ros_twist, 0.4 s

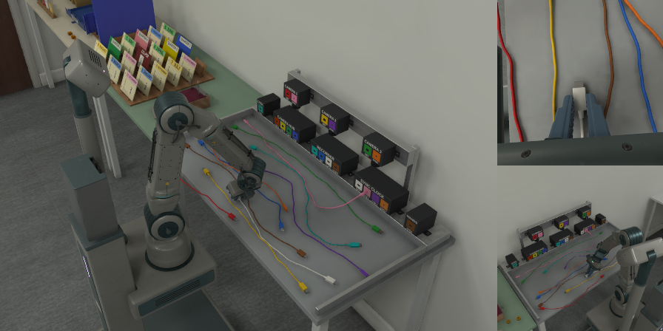R 358 43 15, 3 50 -87, 100 -5 0, 14. Base. Camera -366 -1210 1279, 41 67 -62, 84 -54 -2

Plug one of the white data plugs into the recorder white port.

twist: {linear: {x: 0.007, y: -0.012, z: 0.077}, angular: {x: -0.02, y: 0.01, z: -0.11}}
gripper: {position: 0.000}
cmd_vel: {linear: {x: 0.000, y: 0.000}, angular: {z: 0.000}}
